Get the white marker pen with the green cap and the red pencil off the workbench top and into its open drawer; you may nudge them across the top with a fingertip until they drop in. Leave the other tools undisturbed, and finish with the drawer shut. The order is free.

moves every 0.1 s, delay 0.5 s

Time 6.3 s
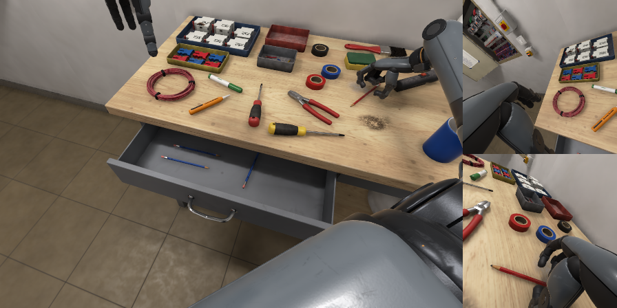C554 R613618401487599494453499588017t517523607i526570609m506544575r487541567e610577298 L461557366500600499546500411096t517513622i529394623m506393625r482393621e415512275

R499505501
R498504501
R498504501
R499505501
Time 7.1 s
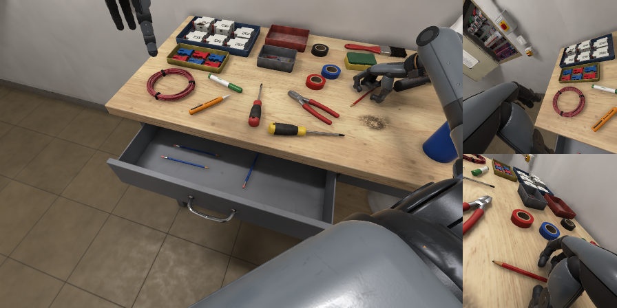C554 R613622401487599494453499588017t517523607i526570609m506544575r487541567e609579298 L461557366500600499546500411096t517513622i529394623m506393625r482393621e415512275

hold
hold
hold
R500500500
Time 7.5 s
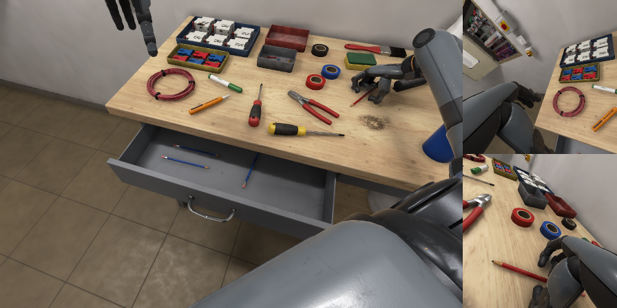C554 R612624402487599494453499588018t517523607i526570609m506544575r487541567e609580300 L461556366500600499546500411096t517513622i529394623m506393625r482393621e415512275

Rt500503500i500497500
Rt500505500i500495500
hold
Ri500495500
Ri500495500
Rt500502500i500495500
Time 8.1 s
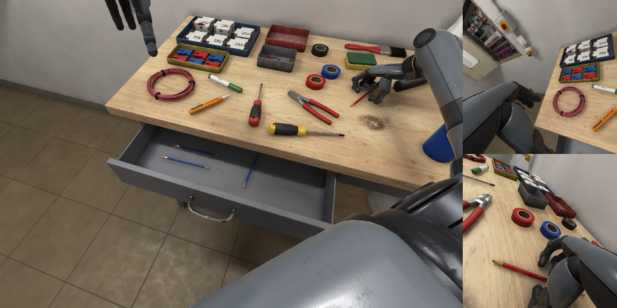C554 R612624401487599494453499588017t518523608i526570609m506544575r487541567e609579299 L461557366500600499546500411096t517513622i529394623m506393625r482393621e415512275

Rt500502500i500495500
Rt500503500i500495500
Rt500503500i500495500
Rt500503500i500495500
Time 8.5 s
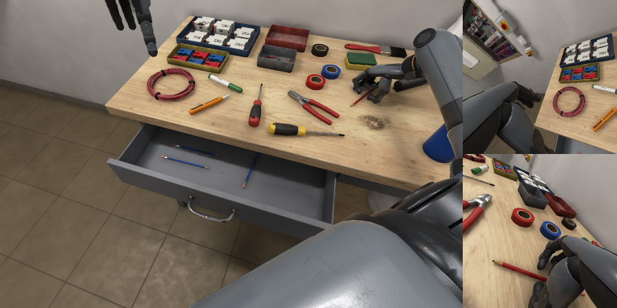C554 R612624402487599494453499588010t518528608i525564609m506544575r487541567e609579299 L461557366500600499546500411096t517513622i529394623m506393625r482393621e415512275

Rt500504500i500495500
Rt499504500i499495500
Rt500504500
Rt500500499i500499500
